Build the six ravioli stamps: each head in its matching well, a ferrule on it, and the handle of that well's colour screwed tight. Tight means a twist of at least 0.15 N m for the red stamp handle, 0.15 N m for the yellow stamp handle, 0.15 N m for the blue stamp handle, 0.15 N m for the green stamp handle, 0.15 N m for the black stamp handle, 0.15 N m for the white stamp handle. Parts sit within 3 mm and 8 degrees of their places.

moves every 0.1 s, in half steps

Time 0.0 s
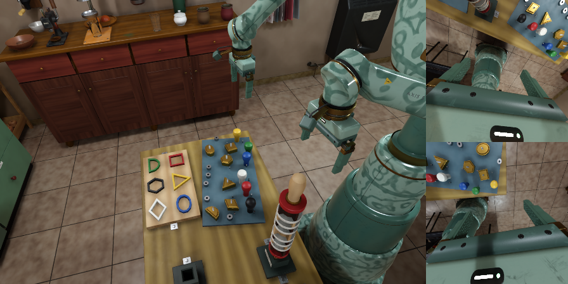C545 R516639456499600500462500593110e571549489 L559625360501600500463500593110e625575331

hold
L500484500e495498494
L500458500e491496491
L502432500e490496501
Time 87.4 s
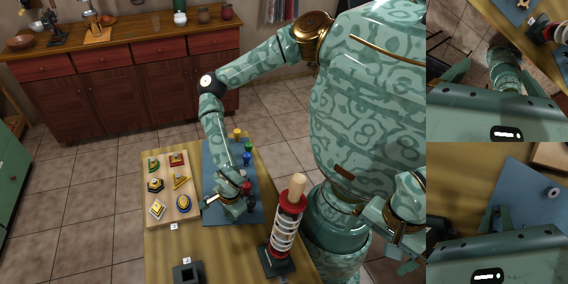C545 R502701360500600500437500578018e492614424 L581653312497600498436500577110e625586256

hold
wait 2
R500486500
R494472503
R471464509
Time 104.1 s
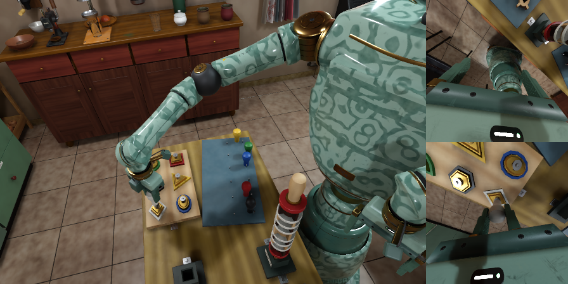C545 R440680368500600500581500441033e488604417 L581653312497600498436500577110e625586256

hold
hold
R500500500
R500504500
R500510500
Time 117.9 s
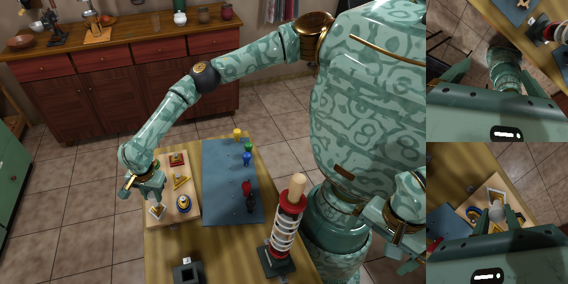C545 R440682368499600499405500532033e487601416 L581653312497600498436500577110e625586256

R500502500502616498500
R502502502500618500500
R502502502500616502500
R502502502500616500500e496488498
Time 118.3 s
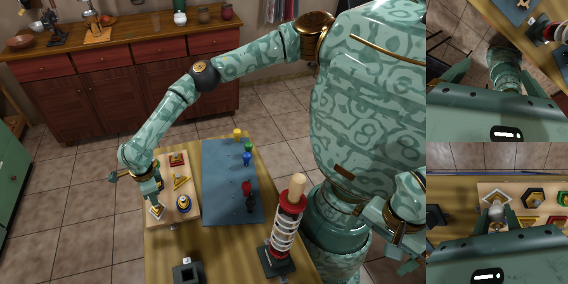C545 R440682368500600499455500589033e487600415 L581653312497600498436500577110e625586256

R500502500502618500500
R500502500502616500500
R500502502500616500500
R500502502500618500500
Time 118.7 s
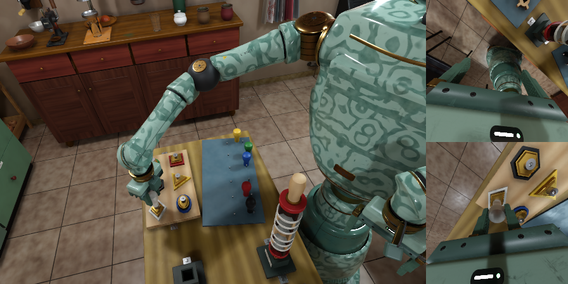C545 R440682367500600500542500591033e487598414 L581653312497600498436500577110e625586256

R502500502502616500500e499488492
R502500502502608500500
R502500502502568500500
hold
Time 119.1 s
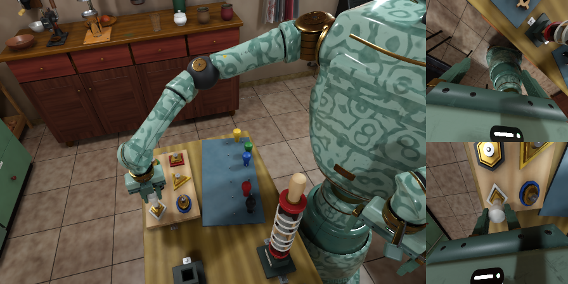C545 R440682368500600500596500529033e487596413 L581653312497600498436500577110e625586256

hold
hold
R502500500500500500513
hold
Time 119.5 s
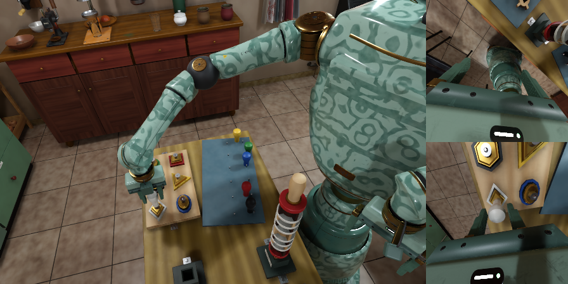C545 R440682367499600500596501528046e487596414 L581653312497600498436500577110e625586256

hold
hold
R500498502500474500500
R500498502500426500500
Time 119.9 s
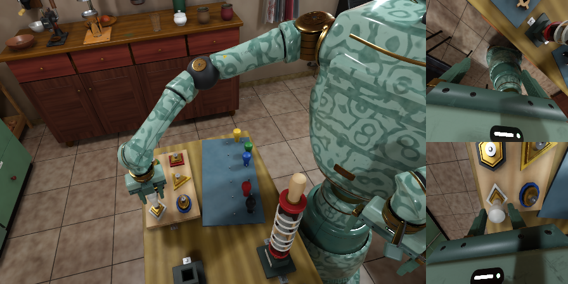C545 R440682368500600500590500543046e487596414 L581653312497600498436500577110e625586256

R500500500500394500500
R500500500500384500500e500506500
R502498502500382498500
R500498500500384500500
